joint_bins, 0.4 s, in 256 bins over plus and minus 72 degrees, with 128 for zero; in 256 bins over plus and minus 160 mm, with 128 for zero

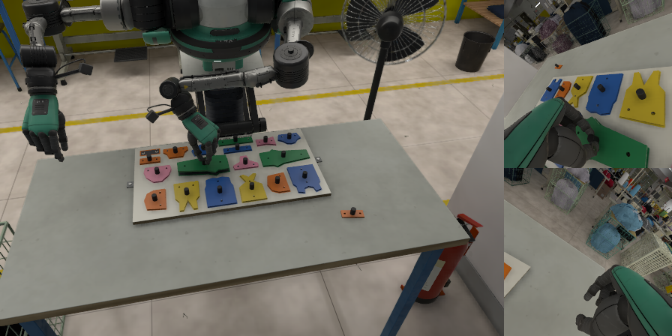R joints 110 101 -94 116 77 -60 23, 466 -450 175, 0 0 -100, 100 -8 0, 12, tips 15 27 124, 15 66 126, 6 43 74, -10 40 66, -21 39 59. L joints 87 -9 -99 89 55 -114 142, 396 -111 35, -1 0 -100, -68 -73 0, 2, tips 16 -34 124, 17 -58 126, 7 -45 63, -10 -43 56, -22 -42 51. Torso joints 198. Base. Camera 1261 -135 783, -72 14 -68, 19 98 0

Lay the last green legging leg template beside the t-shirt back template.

128 128 128 128 128 128 128 33 128 128 128 128 128 128 128 128 128 128 128 128 128 128 128 127 128 127 128 127 129 127 0 128 128 128 128 128 128 128 128 128 128 128 128 128 128 128 128 128 128 128
